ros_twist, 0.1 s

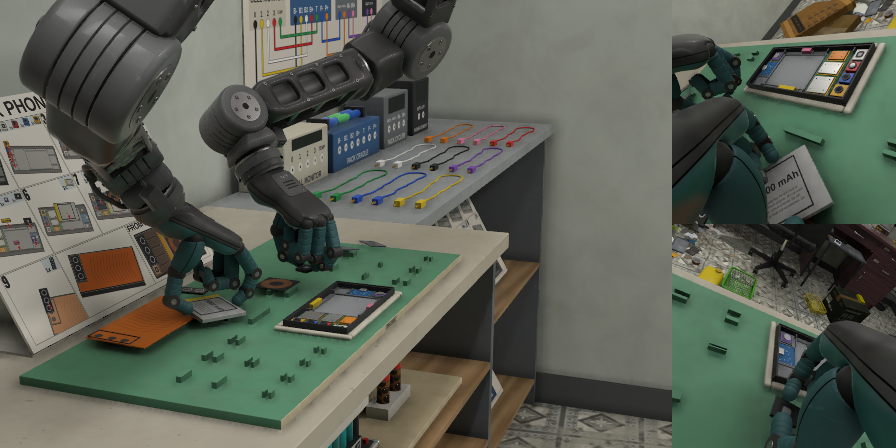R 198 -61 31, -1 -5 -100, -96 28 -1, 6, tips 18 32 106, 19 61 108, 6 44 64, -10 42 58. L 255 91 20, 0 4 -100, 56 83 3, 34, tips 15 -13 111, 15 -80 112, 6 -43 74, -10 -40 66. Base. Camera -337 1139 419, 37 -90 -24, -93 -38 -1

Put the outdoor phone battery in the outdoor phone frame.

right_twist: {linear: {x: -0.134, y: 0.027, z: -0.001}, angular: {x: -0.01, y: 0.02, z: 0.70}}
right_gripper: {position: 0.000}
right_thumb: {thumb_x: 0.000, thumb_y: 0.000, thumb_z: 0.000}
right_index: {index_x: 0.000, index_y: 0.000, index_z: 0.000}
right_middle: {middle_x: 0.000, middle_y: 0.000, middle_z: 0.000}
right_ring: {ring_x: 0.000, ring_y: 0.000, ring_z: 0.000}
left_twist: {linear: {x: 0.000, y: 0.000, z: 0.000}, angular: {x: 0.00, y: 0.00, z: 0.00}}
left_gripper: {position: 0.018}
left_thumb: {thumb_x: 0.000, thumb_y: 0.000, thumb_z: 0.000}
left_index: {index_x: 0.000, index_y: 0.000, index_z: 0.000}
left_middle: {middle_x: 0.000, middle_y: 0.000, middle_z: 0.000}
left_ring: {ring_x: 0.000, ring_y: 0.000, ring_z: 0.000}
cmd_vel: {linear: {x: 0.000, y: 0.000}, angular: {z: 0.00}}
